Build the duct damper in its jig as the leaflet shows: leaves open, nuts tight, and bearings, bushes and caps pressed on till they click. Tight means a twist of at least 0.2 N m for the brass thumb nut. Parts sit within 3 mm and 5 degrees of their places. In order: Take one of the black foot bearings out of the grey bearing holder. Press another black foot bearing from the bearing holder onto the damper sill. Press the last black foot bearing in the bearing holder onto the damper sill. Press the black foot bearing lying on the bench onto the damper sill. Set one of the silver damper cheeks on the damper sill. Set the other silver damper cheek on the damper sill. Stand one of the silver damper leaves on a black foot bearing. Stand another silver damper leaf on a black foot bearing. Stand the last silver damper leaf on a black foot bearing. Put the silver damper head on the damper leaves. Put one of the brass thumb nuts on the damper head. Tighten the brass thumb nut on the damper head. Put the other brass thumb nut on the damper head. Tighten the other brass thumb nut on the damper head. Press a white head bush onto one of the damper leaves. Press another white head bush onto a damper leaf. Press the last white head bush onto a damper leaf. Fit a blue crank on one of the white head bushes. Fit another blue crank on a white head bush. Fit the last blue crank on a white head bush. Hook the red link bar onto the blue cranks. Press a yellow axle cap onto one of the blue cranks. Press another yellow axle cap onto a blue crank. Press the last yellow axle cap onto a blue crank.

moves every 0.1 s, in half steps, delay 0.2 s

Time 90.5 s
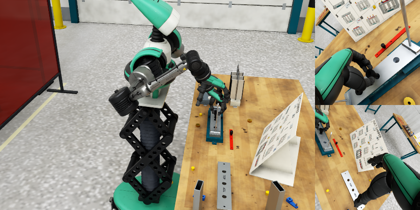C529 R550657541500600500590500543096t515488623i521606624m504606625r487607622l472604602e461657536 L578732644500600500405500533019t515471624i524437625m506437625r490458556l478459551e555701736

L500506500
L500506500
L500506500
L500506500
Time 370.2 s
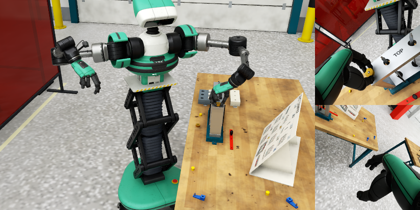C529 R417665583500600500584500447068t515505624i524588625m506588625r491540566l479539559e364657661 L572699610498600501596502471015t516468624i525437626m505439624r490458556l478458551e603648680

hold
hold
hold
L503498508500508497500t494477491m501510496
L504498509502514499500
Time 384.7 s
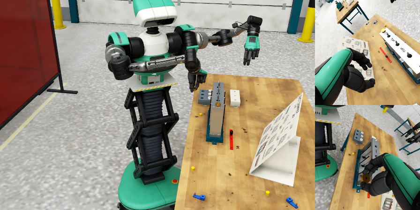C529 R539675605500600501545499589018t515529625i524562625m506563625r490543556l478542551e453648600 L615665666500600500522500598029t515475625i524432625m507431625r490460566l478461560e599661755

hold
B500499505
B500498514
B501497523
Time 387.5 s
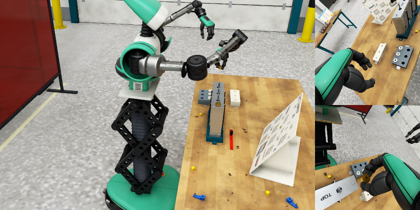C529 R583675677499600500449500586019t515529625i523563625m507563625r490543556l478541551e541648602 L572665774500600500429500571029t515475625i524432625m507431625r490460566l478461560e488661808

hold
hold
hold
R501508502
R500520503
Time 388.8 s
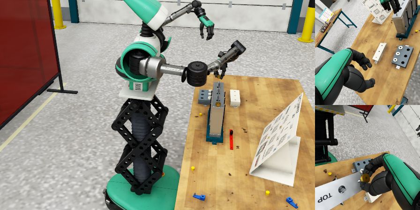C529 R583691678500600500448500586019t516529625i524563625m507563625r490543557l478541552e541656601 L572665774500600500429500571029t515475625i524432625m507431625r490460566l478461560e488660808

hold
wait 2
R499500498
R498502497503500500500
R499504496
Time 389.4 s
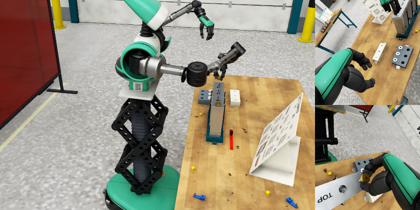C529 R583692678500600500448500586019t516529625i524563625m507563625r490543557l478541552e541656601 L572665774500600500429500571029t515475625i524432625m507431625r490460566l478461560e488660808

R500504497503500500500
R500504497
R500506500501500502500
R500506503
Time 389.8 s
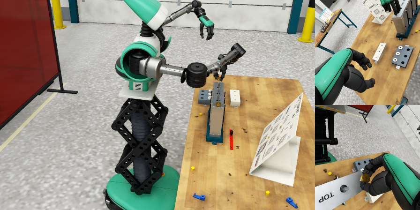C529 R583693678500600501448499586019t516529625i524563625m507563625r490543557l478541552e540657600 L572665774500600500429500571029t515475625i524432625m507431625r490460566l478461560e488660808

R500506503
R500506500
R500508500
R500508500
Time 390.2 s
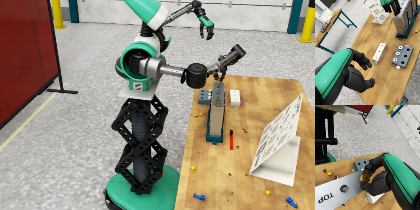C529 R583695678499600502448498586019t516529625i524563625m507563625r490543557l478541552e540658600 L572665774500600500429500571029t515475625i524432625m507431625r490460566l478461560e488660808

R500508500
R499506498
hold
R500500500
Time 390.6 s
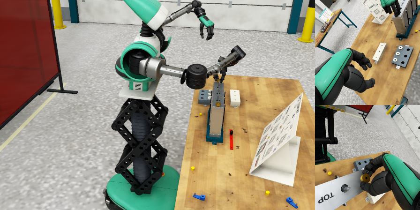C529 R583697678499600502448498586019t516529625i524563625m507563625r490543557l478541552e540659600 L572665774500600500429500571029t515475625i524432625m507431625r490460566l478461560e488660808

hold
hold
R500500500500526500500t499510497i500497499m499493497r500500499
R500502500499554498500e478494447
R499502498499582498500l501501499
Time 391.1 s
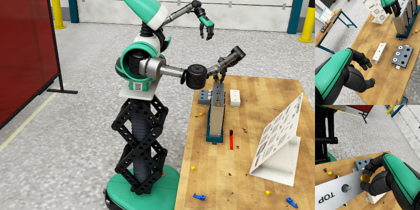C529 R583697678499600502450498587019t516529625i524563625m507563625r490543557l478541552e539659598 L572665774500600500429500571029t515475625i524432625m507431625r490460566l478461560e488660808

R499500498499602498500m500493498
R500500500502604499500t501512497
R500500500502596499500t501513497i499496499m500491497e472460459
R500500500502592499500t502514496
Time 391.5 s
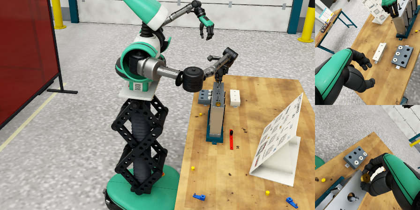C529 R583697678501600501520499598018t515530624i524562625m506563625r490543556l478542551e532655584 L571665774500600500429500571029t515475625i524432625m507431625r490460566l478461560e488661808

R500500500499590498500m499490496
R502500499499592498500t501514496e506480508
R502500499499600498500i499495499
R502498499499606498500
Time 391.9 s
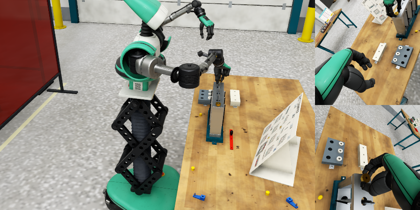C529 R583697678502600500570499571018t515530624i524563625m506563625r490543556l478542551e531648582 L571665774500600500429500571029t515475625i524432625m507431625r490460566l478461560e487660808

R503498498499610498500e540480570
R504498499499614498500
R503496498499614498500
R503496498497612500500e535490604
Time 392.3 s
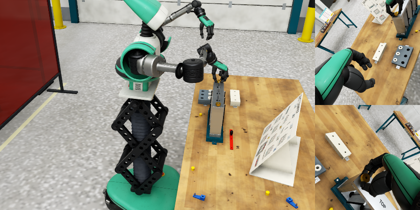C529 R583697678501600500600499502018t516530624i524562625m505562625r490543556l478542551e538645596 L571665774500600500429500571029t515475625i524432625m507431625r490460566l478461560e488660808

R503496498497596500500e523464593
R503496498497572500500e508450574
R502494496497542500500
Re499480518
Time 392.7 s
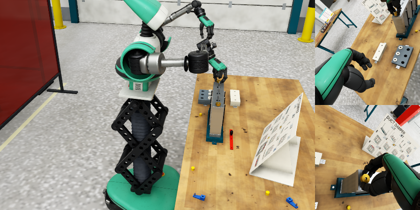C529 R583697678501600499571498430018t515529625i524561625m505561625r490543556l478542551e543640614 L572665774500600500429500571029t515475625i524432625m507431625r490460566l478461560e488661808

R502496496501504502500
hold
R500500497500500500500
hold
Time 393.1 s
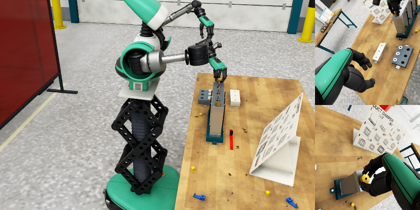C529 R583697678501600498566498425018t515528625i524561625m505561625r490543556l478542551e543638616 L571665774500600500429500571029t515475625i524432625m507431625r490460566l478461560e488661808

Ri499498499m500493497
hold
R500500497500500500500
hold
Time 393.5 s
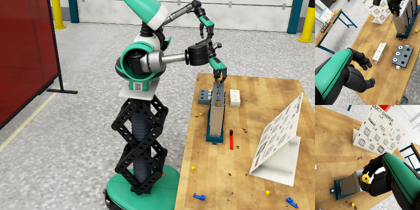C529 R583697678502600498566497425018t515528625i523561625m505561625r490543556l478542551e543638616 L571665774500600500429500571029t515475625i524432625m507431625r490460566l478461560e488660808

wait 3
Rt501508498i500499499m500496498
Rt500501500i500501500m500499500
Rt500499500m500501500
Rt500499500i500502500m500502500
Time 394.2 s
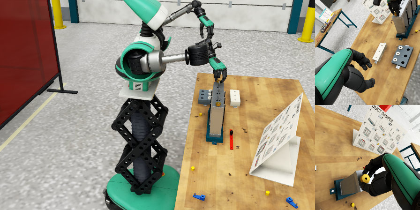C529 R583697678503600498566496425020t515527625i523562624m505562625r490543556l478542551e543638616 L571665774500600500429500571029t515475625i524432625m507431625r490460566l478461560e488660808

R500500500t500499500i500502500m500503500
Rt500498499i500503500m500503500
Rt500497499i500503500m500504500
hold
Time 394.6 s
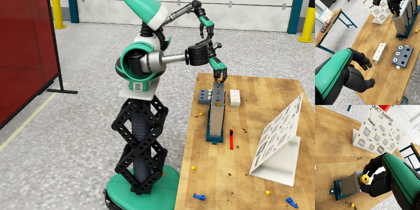C529 R583697678502600498566497425025t515525625i523564625m505565625r490543556l478542551e543637616 L572665774500600500429500571029t515475625i524432625m507431625r490460566l478461560e488660808

Rt500499500i500502500r500499502l500499501
Rt500501500m500502500r500498506l501498505
Rt500502500i500502500m501501500r500499505l500498504
Ri500502501m501501500l501498504
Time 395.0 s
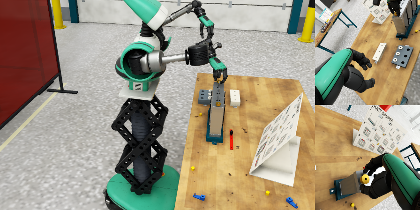C529 R583697678502600498566497425030t515523624i523567625m505568625r490542558l478541552e543637616 L572665774500600500429500571029t515475625i524432625m507431625r490460566l478461560e488660808

R500498500501486502500r500500502l501498503
R502498499502464503500r500500502l501499503
R500498497501436502500r500500502l500500502
R500498497501410502500r500500502e477486422
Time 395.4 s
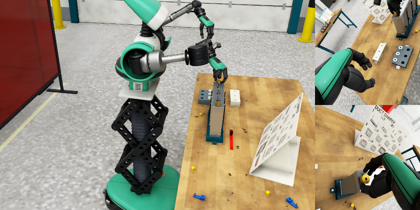C529 R583697678501600499574498433030t515524624i523569626m506569625r490541563l479538557e542637613 L572665774500600500429500571029t515475625i524432625m507431625r490460566l478461560e488660808

R499500498501396502500l500500501
R497500500501392502500r500499502l500500501
R497500500503390500500e459516408
R499500498503390500500
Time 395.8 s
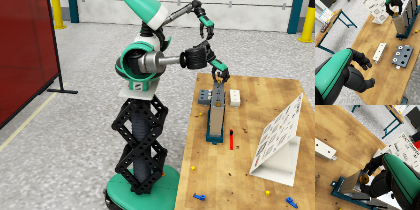C529 R583697678501600499600499508030t515524624i523569626m506569625r490541565l479539559e537637596 L571665774500600500429500571029t515475625i524432625m507431625r490460566l478461560e488660808

R499500498503396500500e464516439
R500498500504406502500
R500498500504412502500e489520478
R500500500504414502500
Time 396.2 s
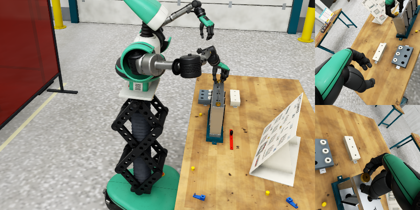C529 R583697678501600500574499567030t515524624i523569626m506569625r490540566l479539559e530640583 L572665774500600500429500571029t515475625i524432625m507431625r490460566l478461560e488661808

R503498500503416500500e510534507
R502502499503412500500
R503498500504402502500
R503498500502394503500
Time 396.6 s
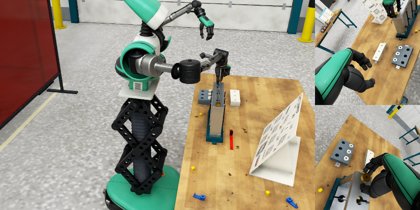C529 R583697677501600501520499598030t515524624i523569626m506569625r490540566l479539559e532647584 L571665774500600500429500571029t515475625i524432625m507431625r490460566l478461560e487660808

R501500502501390502500e548524587
R500498500501390502500
R500498500501390502500
R501496502500398503500t500504500i500495500m500496500e529492616
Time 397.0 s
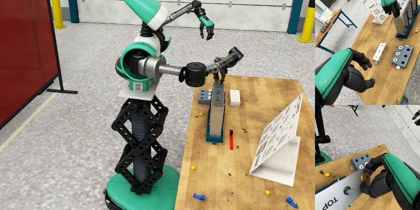C529 R583697677500600502445498583030t515524624i523569626m506569625r490540566l479539559e540654600 L572665774500600500429500571029t515475625i524432625m507431625r490460566l478461560e488661808

R500498500498416501500t500510500i500494500m500491500
R500498500497442500500i500494500m500496500
R499500498497470500500t500504500i500499500m500501500
Rt500503499i500496499m500498499
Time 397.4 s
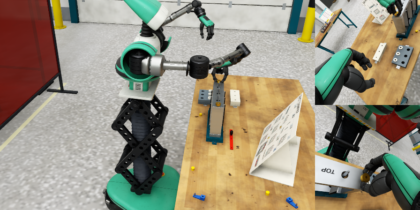C529 R583697678498600502407498536020t515530625i524565626m506564626r490540566l479539559e545653619 L572665774500600500429500571029t515475625i524432625m507431625r490460566l478461560e488660808

R500500497t501508497i499494498m500495498r500500498l500501498
R500500497499510498500t501509497i499493498m500493498r500500497l501501497
R499500498499536498500t501510497
R499500498499566498500t502511497i499493498m500493498r500500497l501501498e490502427
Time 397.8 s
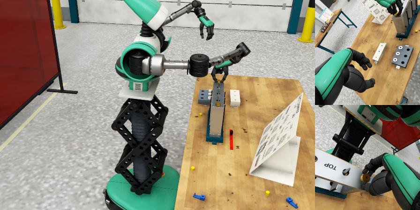C529 R583697678499600501407499537018t514531624i524564626m506564625r490540563l479539557e545653620 L572665774500600500429500571029t515475625i524432625m507431625r490460566l478461560e488661808

R499502498500594500500t502513496r500500497l500500498
R497502500500612500500i499493498l500500498e468500384
R497502500500620500500r500500497l500500498
R497502502500618500500l500501498e451478399
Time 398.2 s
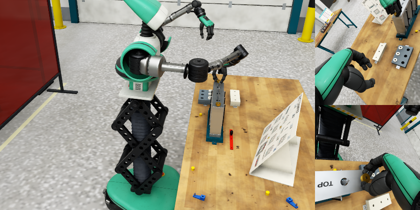C529 R583697678500600501444499583018t515531624i524564625m507563625r490540561l479540555e541653601 L572665774500600500429500571029t515475625i524432625m507431625r490460566l478461560e488661808

R497502502502610499500
R497502502500602497500r500501498l500501498e459442443
R497502502502592499500e470428470
R500502503502586499500
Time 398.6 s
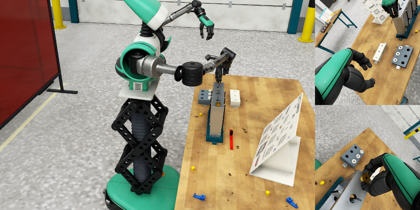C529 R583697678501600501521499598018t514530624i524563625m507563625r490541558l478541552e532646584 L571665774500600500429500571029t515475625i524432625m507431625r490460566l478461560e488661808

R500502503500582500500t504514496m499494498r499501499l500501499
R497502502499584498500e501474512
R500502503499588498500e516518515
R500502503499592498500
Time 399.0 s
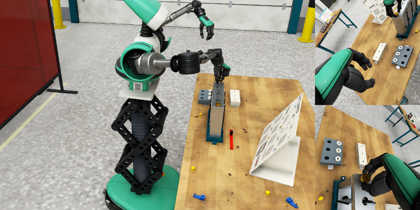C529 R583697678501600500573499568018t514530624i524563625m506563625r490542556l478542551e529634584 L571665774500600500429500571029t515475625i524432625m507431625r490460566l478461560e488661808

R500500503499604498500
R501500504499614498500
R501500504498620497500
R501500504498622497500e537488612
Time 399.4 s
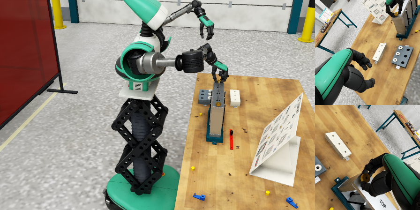C529 R583697678501600500600499500018t515530624i524563625m506563625r490542556l478542551e536635595 L571665774500600500429500571029t515475625i524432625m507431625r490460566l478461560e488660808

R500498503497622500500
R500498503497616500500e521502607
R500498503497596500500
R500498503496570498500e511532554
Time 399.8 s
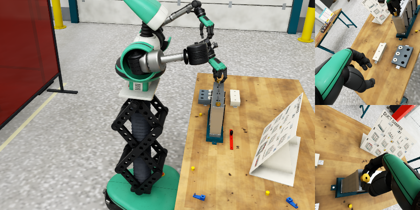C529 R583697679500600499564499423018t515531624i524563625m506563625r490542556l478542551e543635617 L572665774500600500429500571029t515475625i524432625m507431625r490460566l478461560e488661808

R500498503499538498500
R500498503500514500500
hold
hold
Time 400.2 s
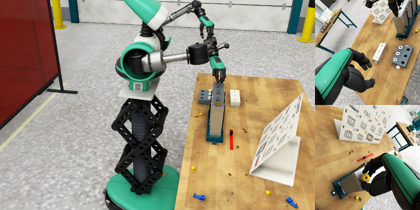C529 R583697679500600498536498407018t515531624i524564626m506563625r490542556l478542551e544640625 L572665774500600500429500571029t515475625i524432625m507431625r490460566l478461560e488661808

Rt501509498i499495499m500495498r500501499
Rt500502500i500498500m500499500r500501500
Rt500499500i500501500m500501500r500499500
Rt500499500m500501500r500499500
Rt500498500i500502500m500501500
Rt500497500i500502500m500502500
Ri500503499m500503499
hold
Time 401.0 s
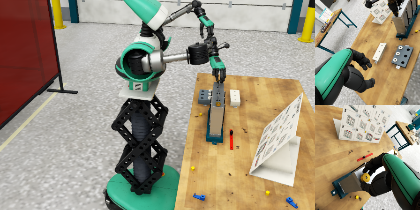C529 R582697679500600498536498407024t515529624i525567626m506567626r490542556l478542551e544640625 L572665774500600500429500571029t515475625i524432625m507431625r490460566l478461560e488661808

Ri500501500
R499500498t500499500r500499502l500498503
Rt500498500i499500500r500499506
Rr500499505l501498506
R500500500500494500500l501500504
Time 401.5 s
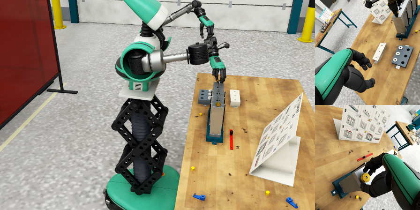C529 R582697679500600498536498407027t514527624i524569626m506569625r490541558l478541552e544640625 L572665774500600500429500571029t515475625i524432625m507431625r490460566l478461560e488661808

R500500500500470500500r500500502l501500502e495478484
R500498497500442500500r500500502l500500502e490460463
R500498497501412502500r500500502
R498500497501392502500m501500500r500500502l500500502
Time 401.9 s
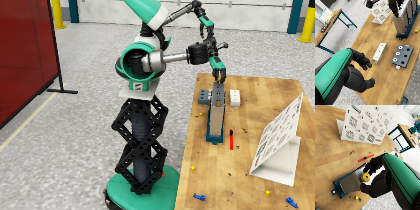C529 R583697679501600498550498413029t514525624i524569625m506569625r490540562l479540557e543635621 L572665774500600500429500571029t515475625i524432625m507431625r490460566l478461560e488660808

R498500497503384500500r500500502
R499498498504382502500r500500502
R499500498502380503500l501499501e459514393
R499500498503382500500
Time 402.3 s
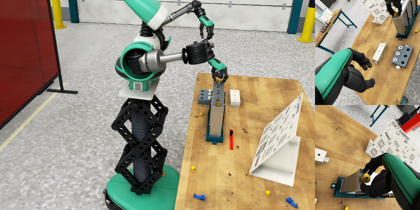C529 R583697679501600499597498474029t514525624i524569625m507569625r490540565l478540559e538634600 L571665774500600500429500571029t515475625i524432625m507431625r490460566l478461560e487660808

R499498498503394500500e463522428
R500498500503406500500
R502500499504412502500
R503500498504414502500
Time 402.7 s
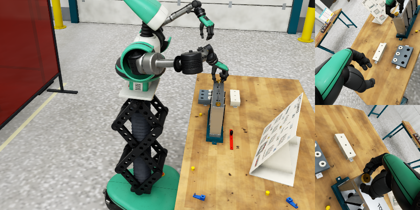C529 R582697678502600499585499553029t514525624i524569625m507569625r490540566l479539560e531638585 L571665774500600500429500571029t515475625i524432625m507431625r490460566l478461560e488661808

R503498498504416502500e502540493
R502498499504414502500e514536512
R502498499502410503500
R503498500501404502500
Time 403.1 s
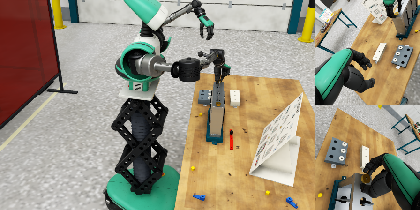C529 R583697678502600501538499593029t514525624i524569625m507569625r490540566l479539560e531645583 L572665774500600500429500571029t515475625i524432625m507431625r490460566l478461560e488661808

R503500500501394502500
R502498499501384502500e548524594
R502498499502380503500
R503498500501384502500t501502500i500498500m500498500e537496622
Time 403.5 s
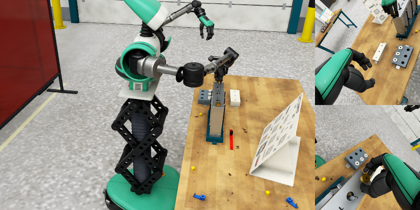C529 R583697678501600502466499594029t514525624i524569625m507569625r490540566l479539560e539653597 L571665774500600500429500571029t515475625i524432625m507431625r490460566l478461560e488661808

R501496502500402503500t501507500i500492500m500492500
R500496500498426501500t501501500i500499500m499500500
R499500498497458500500t500505499i500498499m499499499r500500499l500500499
R499498496497486500500t501508497i499497498m500497498r500500497l500500497
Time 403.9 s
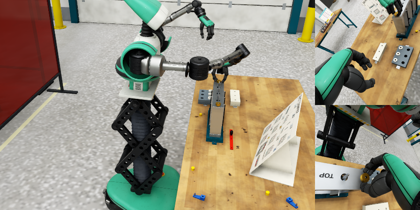C529 R583696678498600503410497543021t515529624i524566626m507565625r490540566l479539560e545653619 L572665774500600500429500571029t515475625i524432625m507431625r490460566l478461560e487660808

Rt501511497i499494498m500494498
R500500497498504501500t501507498i500496499m500496499r500500497l501500497
R500500500497526500500t501508499i500495500m500495499r500500497l501501497
R497500500499552498500t501509498i499495499r500500497e493502440
